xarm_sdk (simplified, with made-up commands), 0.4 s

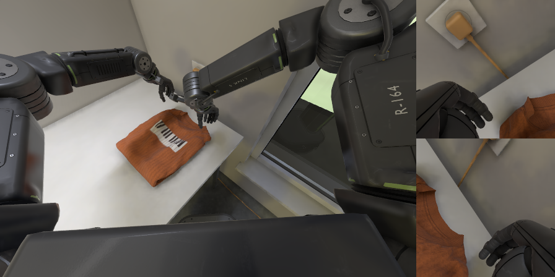R 479 -4 905, -20 10 -97, 86 -45 -22, 31, tips 13 18 104, 17 61 105, 3 62 106, -11 61 102, -23 63 92. L 642 158 901, -15 10 -98, -83 53 18, 30, tips 13 -18 104, 18 -61 105, 3 -61 105, -10 -62 102, -23 -63 92. Base. Head -3 56. Camera 125 -2 1325, 55 -3 -83, -5 -100 0
right.set_servo_cartesian([479.4, -3.8, 904.9, -167.0, 0.3, 62.4])
right.set_gripper_position(325)
right.move_thumb(12.9, 18.1, 104.2)
right.move_index(17.4, 61.4, 105.2)
right.move_middle(3.2, 61.6, 105.6)
right.move_ring(-10.7, 61.4, 102.1)
right.move_little(-23.3, 63.3, 91.8)
left.set_servo_cartesian([642.4, 157.6, 901.4, 169.6, -0.1, -122.8])
left.set_gripper_position(321)
left.move_thumb(12.6, -17.6, 104.3)
left.move_index(17.6, -60.6, 105.3)
left.move_middle(3.1, -60.7, 105.0)
left.move_ring(-10.2, -61.9, 102.3)
left.move_little(-23.1, -63.4, 91.9)
base.move(0.0, 0.0, 0.0)
head.move(-3.0, 56.1)

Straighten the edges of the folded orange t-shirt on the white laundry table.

right.set_servo_cartesian([498.0, -8.0, 865.3, -173.9, -0.1, 61.6])
right.set_gripper_position(331)
right.move_thumb(13.0, 17.6, 104.3)
right.move_index(17.4, 61.8, 105.4)
right.move_middle(3.2, 61.9, 105.2)
right.move_ring(-10.7, 61.3, 102.1)
right.move_little(-22.9, 62.9, 92.0)
left.set_servo_cartesian([655.1, 151.3, 863.5, 174.8, -0.2, -121.4])
left.set_gripper_position(326)
left.move_thumb(12.7, -17.0, 104.4)
left.move_index(17.6, -60.5, 105.3)
left.move_middle(3.1, -60.9, 105.0)
left.move_ring(-10.3, -61.8, 102.3)
left.move_little(-23.1, -63.2, 91.9)
base.move(-0.1, 0.2, 0.0)
